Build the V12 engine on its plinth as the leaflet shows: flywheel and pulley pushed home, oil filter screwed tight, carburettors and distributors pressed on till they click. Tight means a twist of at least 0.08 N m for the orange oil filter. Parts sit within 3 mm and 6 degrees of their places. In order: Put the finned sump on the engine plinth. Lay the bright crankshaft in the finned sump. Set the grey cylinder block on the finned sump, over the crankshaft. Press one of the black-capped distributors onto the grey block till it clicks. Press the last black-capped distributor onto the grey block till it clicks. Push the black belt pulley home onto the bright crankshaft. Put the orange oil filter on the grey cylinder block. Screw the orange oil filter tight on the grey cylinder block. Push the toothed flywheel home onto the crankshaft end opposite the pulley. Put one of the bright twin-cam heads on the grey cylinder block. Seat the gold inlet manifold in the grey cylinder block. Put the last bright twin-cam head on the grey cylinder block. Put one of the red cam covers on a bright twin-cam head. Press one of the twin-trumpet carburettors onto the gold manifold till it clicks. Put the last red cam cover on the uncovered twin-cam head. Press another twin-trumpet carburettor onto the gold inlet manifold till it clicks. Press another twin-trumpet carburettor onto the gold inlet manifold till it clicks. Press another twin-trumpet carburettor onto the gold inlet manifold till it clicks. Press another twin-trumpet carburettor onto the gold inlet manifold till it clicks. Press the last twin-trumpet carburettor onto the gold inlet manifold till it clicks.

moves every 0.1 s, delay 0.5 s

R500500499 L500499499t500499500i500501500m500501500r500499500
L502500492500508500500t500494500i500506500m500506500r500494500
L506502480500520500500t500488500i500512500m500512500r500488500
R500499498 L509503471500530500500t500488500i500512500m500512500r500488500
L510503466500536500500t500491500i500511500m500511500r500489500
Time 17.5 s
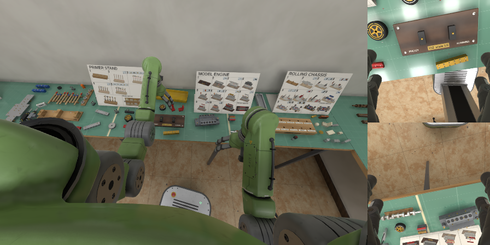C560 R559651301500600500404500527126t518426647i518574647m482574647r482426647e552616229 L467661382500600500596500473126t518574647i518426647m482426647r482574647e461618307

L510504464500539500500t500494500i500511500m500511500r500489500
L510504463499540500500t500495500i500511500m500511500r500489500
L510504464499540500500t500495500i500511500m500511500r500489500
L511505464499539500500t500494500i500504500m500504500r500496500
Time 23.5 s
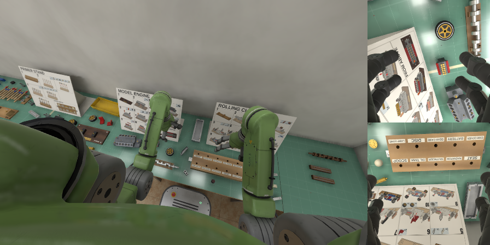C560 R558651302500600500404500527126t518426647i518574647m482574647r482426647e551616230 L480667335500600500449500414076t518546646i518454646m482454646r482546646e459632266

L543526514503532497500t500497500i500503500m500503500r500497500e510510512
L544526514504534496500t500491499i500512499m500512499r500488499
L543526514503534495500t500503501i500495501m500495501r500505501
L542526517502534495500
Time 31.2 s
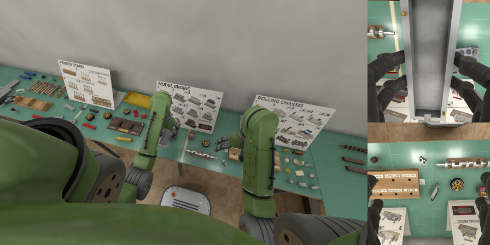C559 R559650302500600500404500527126t518426647i518574647m482574647r482426647e553615230 L481667335500600500404500527050t518534646i518467646m482468646r482534646e461632267

hold
hold
hold
hold
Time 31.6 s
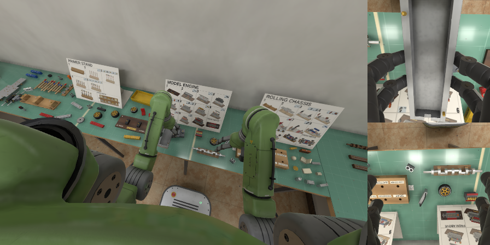C559 R560650302500600500404500527126t518426647i518574647m482574647r482426647e554616230 L482667335500600500404500527050t518534646i518467646m482468646r482534646e462632267

hold
hold
hold
hold
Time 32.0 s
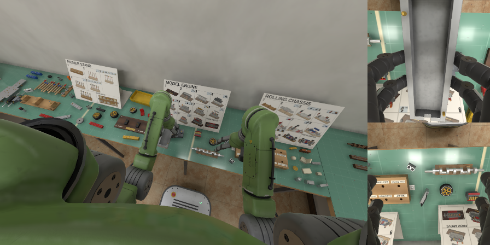C560 R558650301500600500404500527126t518426647i518574647m482574647r482426647e551615230 L480667335500600500404500527050t518534646i518467646m482468646r482534646e458632266

L489505507500489500500
L476511514500478499500e498501507
L468515520500471498500e496498507
L464516523501468498500e496498510
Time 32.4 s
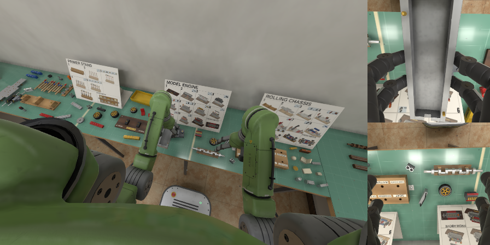C560 R559650302500600500404500527126t518426647i518574647m482574647r482426647e552615230 L480667335500600500404500527050t518534646i518467646m482468646r482534646e460632266

L462518522501466498500e495502511
L462518520501465499500
L461517517502465499500
L459516512502465499500
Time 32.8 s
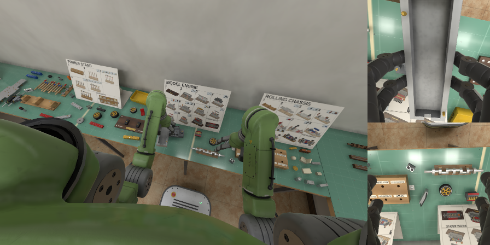C560 R559651302500600500404500527126t518426647i518574647m482574647r482426647e552616230 L472672341501600499400501500050t518534646i518467646m482468646r482534646e459632269

L457517507502465499500
L457517504503466500500
L458515503503468500500
L461514502502470500500
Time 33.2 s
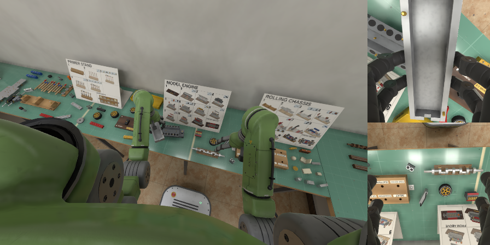C560 R559651301500600500404500527126t518426647i518574647m482574647r482426647e552616230 L456680350504600501413504452050t518534646i518467646m482468646r482534646e456633274

L468511502502475500500
L477509500502481501500
L488503500501489501500
hold
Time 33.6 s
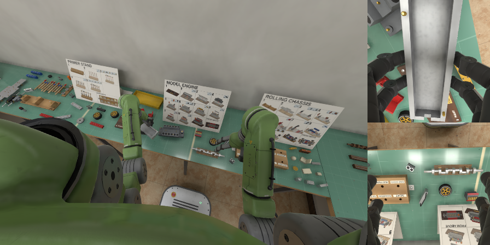C560 R559651301500600500404500527126t518426647i518574647m482574647r482426647e552616230 L438687353505600505446507416050t518534646i518467646m482468646r482534646e453635275

L500498499
hold
L499500500
L490502511
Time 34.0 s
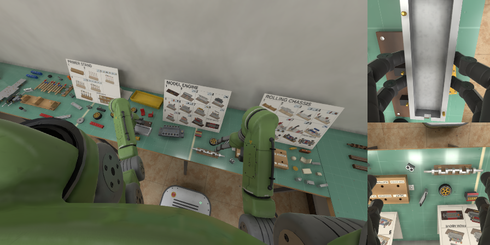C560 R559651301500600500404500527126t518426647i518574647m482574647r482426647e552616230 L428692354503600508471508405050t518534646i518467646m482468646r482534646e451635276

L480504524
L473506533499500500500
L471507535
L474506531499500501500
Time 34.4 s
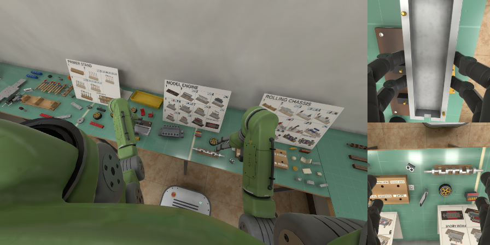C560 R559651301500600500404500527126t518426647i518574647m482574647r482426647e552616230 L427692355503600508473508404050t518534646i518467646m482468646r482534646e450635277

L480506523
L489508513
L496510505
L499507500
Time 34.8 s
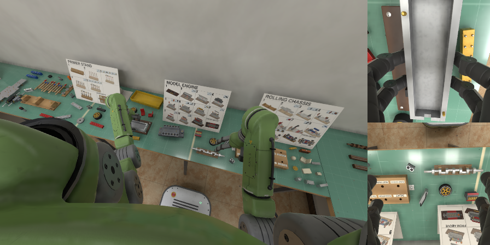C560 R559651302500600500404500527126t518426647i518574647m482574647r482426647e552616230 L419695365503600506473507404050t518534646i518467646m482468646r482534646e446633287

hold
hold
L501499499
hold
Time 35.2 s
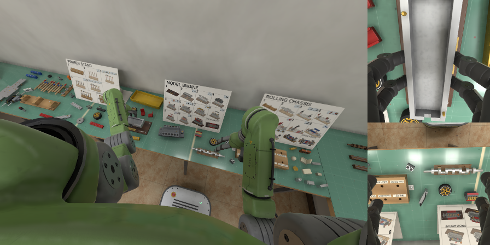C560 R559651301500600500404500527126t518426647i518574647m482574647r482426647e552616229 L412700374502600505473505404050t518534646i518467646m482468646r482534646e439628300

hold
hold
L502498498
hold
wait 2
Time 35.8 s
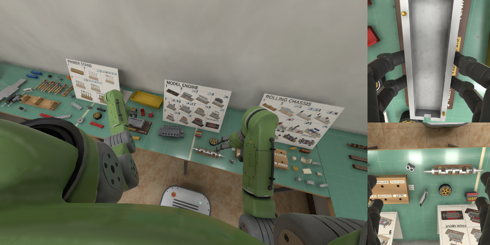C560 R559651301500600500404500527126t518426647i518574647m482574647r482426647e552616229 L411700374502600505473506404050t518534646i518467646m482468646r482534646e439629300

L500499499
L500501499
L500503499
L501504499
L501504499
L501504499
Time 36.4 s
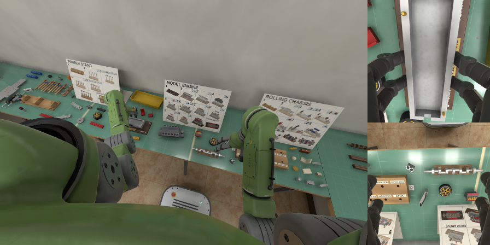C560 R559651301500600500404500527126t518426647i518574647m482574647r482426647e552616229 L411700374502600506473506404050t518534646i518467646m482468646r482534646e439629300

L501502499
hold
hold
hold
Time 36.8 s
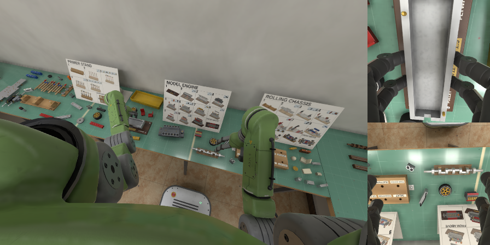C560 R559651301500600500404500527126t518426647i518574647m482574647r482426647e552616229 L411702374502600505473506404050t518534646i518467646m482468646r482534646e439629300

L501501499t500491498i500513498m500513498r500486497
Lt500499500i500500501m500500501r500499500
Lt500501500i500499500m500499500r500501500
Lt500501500i500498500m500499500r500501500
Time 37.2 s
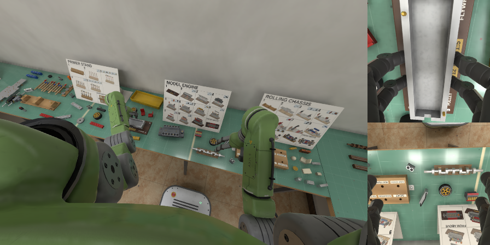C560 R559651301500600500404500527126t518426647i518574647m482574647r482426647e552616230 L411703375502600506473506404050t518534646i518468646m482468646r482534646e439629301

Lt500502500m500498500r500502500
Lt500503500i500498500m500498500r500502500
Lt500508500i500492500m500491500r500508500
Lt500506500m500492500r500507500
Lm500494500r500505500
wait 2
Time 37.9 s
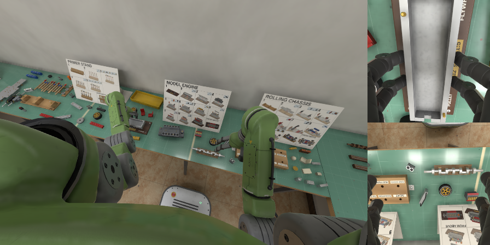C560 R559651301500600500404500527126t518426647i518574647m482574647r482426647e552616230 L411704375502600505473506404056t518536646i518465646m482465646r482537646e439629301

hold
R504504501500490500500t500505500i500495500m500495500r500505500 L502485497
R508509503500479500500t500511500i500489500m500489500r500511500 L506472495500503500500
R511513504500471500500t500512500i500489500m500489500r500511500e501510507 L521473489499514500500
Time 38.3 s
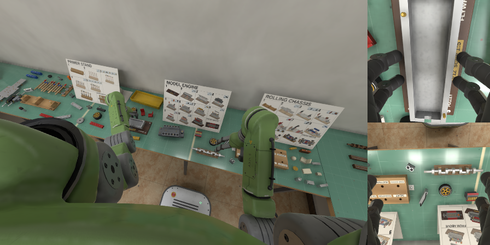C560 R559651301500600500404500527126t518426647i518574647m482574647r482426647e552616230 L411704375502600506473506404069t518543646i518457646m482458646r482543646e439629301

R513514505500467500500t500510499i500489499m500489499r500511499e501510507 L536480484499526500500
R513514506501466500500t500507500i500489500m500489500r500511500e501505505 L545485481499533500500e520511480
R513514506501466500500t500505500i500489500m500489500r500511500 L548486481499534500500t500497500i500503500m500503500r500497500
R512515505501467500500t500505500i500488500m500488500r500512500 L548488479499534500500t500491500i500509500m500509500r500491500
R512514505501467500500t500506500i500489500m500489500r500511500 L548487480499534500500t500488500i500512500m500512500r500488500
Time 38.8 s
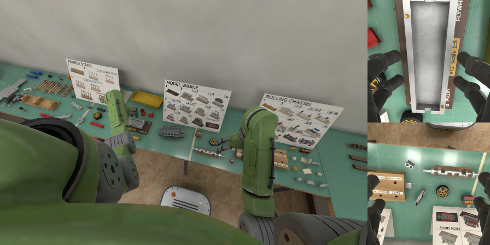C560 R561653302500600499400500507116t518434647i518566647m482566647r482434647e552618231 L413697373502600506469506405070t518543646i518457646m482458646r482543646e442629297

R511514505500468500500t500507500i500489500m500489500r500511500 L548488480498534500500t500488500i500512500m500512500r500488500
R510512505501471500500t500508500i500488500m500488500r500512500 L548488480498535500500t500488500i500512500m500512500r500488500
R508510504501476500500t500509500i500488500m500488500r500512500 L548488480499535500500t500498500i500504500m500504500r500497500
R506507503501482499500t500509500i500488500m500488500r500512500 L548488480499534500500t500490498i500515497m500515497r500485497
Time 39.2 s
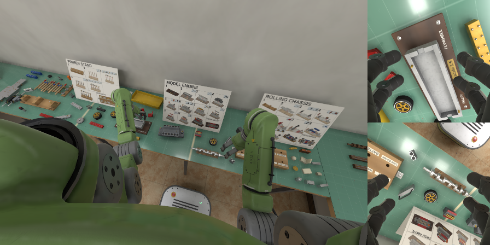C560 R565659305500600500407500463096t518442647i518555647m482555647r482445647e552619233 L429691367503600504434505425069t518542646i518457646m482458646r482543646e448632290

R504503501501490499500t500509500i500488500m500488500r500512500 L548490480499534500500t500497500i500503500m500503500r500497500
R501500499t500510500i500489500m500489500r500511500 L549492480499535500500t500495499i500506499m500507499r500494499
Rt500512500i500495500m500495500r500505500 L549497480499535500500t500488497i500516495m500516495r500484495
Rt500512500i500496500m500496500r500504500 L549503480499535500500t500498500i500503500m500503500r500497500
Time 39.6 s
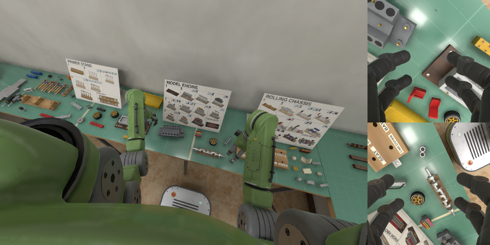C560 R570665308500600499435499424075t518450647i518542647m482542647r482458647e553619235 L450685358503600501406503467042t518528646i518470646m482471647r482530646e455634281

Rt500505500 L548508480500535499500t500503502i500496502m500495502r500504502
Rt500505498i500489497m500489497r500511497e500499500 L547511480500534499500e508510494
Rt500502500i500499500m500499500r500501500 L547513480500534500500i500493502
Rt500504499i500496499m500496499r500504499 L547513480500534500500
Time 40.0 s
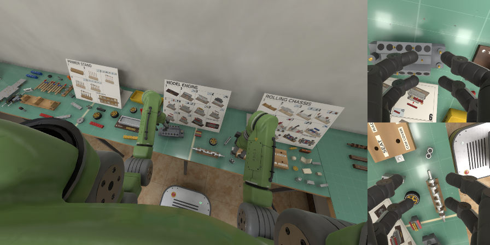C560 R572667309500600500449500414050t518462647i518528647m482528647r482472647e553620236 L470681350502600500401502517028t518522646i518478646m482479646r482522645e459634275

Rt500509498i500491497m500491497r500509497 L547513480500534499500
Rt500502501i500503501m500503501r500497501 L547513480500534499500
Rt500500501 L547513480500534499500
L547513481500533499500
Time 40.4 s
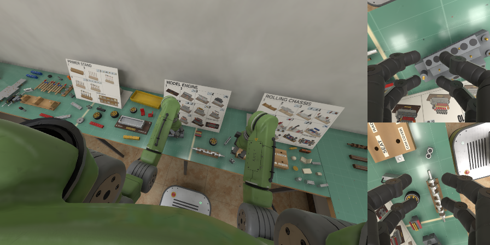C560 R572666309500600500448500414032t518473646i518520646m482520646r482480646e553619235 L493684340500600499427501568027t518522647i518479646m482479647r482521646e463637272

L545513482501532499500
Ri500502500 L541511483501530499500
L534509485500525499500
L525507488500519499500
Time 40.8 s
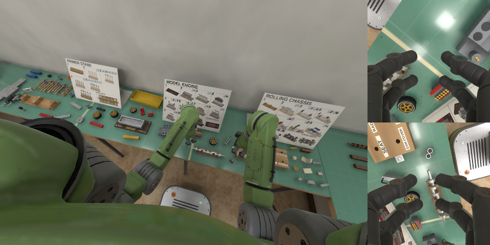C560 R572666309500600500448500414023t518478646i518518645m482518645r482482645e553619235 L514689332499600499470501595029t518523647i518477647m482477647r482523647e469638272

L513504493500510499500
hold
L500499500
hold
